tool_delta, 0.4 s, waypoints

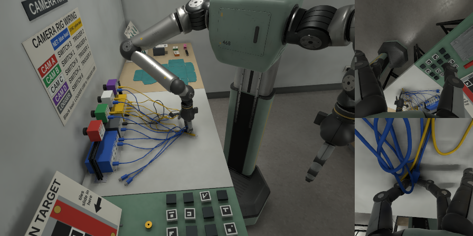R 17 774 879, 1 100 0, -27 0 96, 14, tips 0 -18 144, 23 100 131, 0 14 145, -23 100 131. L 364 459 375, -1 100 -1, -73 -1 -68, 126, tips 0 76 145, 23 -101 131, 0 -74 146, -23 -103 129. Base. Camera 791, -3 62 78, 100 5 0

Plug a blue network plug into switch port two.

R508502500500500500512t500495503i500503497m500507503r500503498 L500500500500500500499t500500500i500498499m500500500r500500500
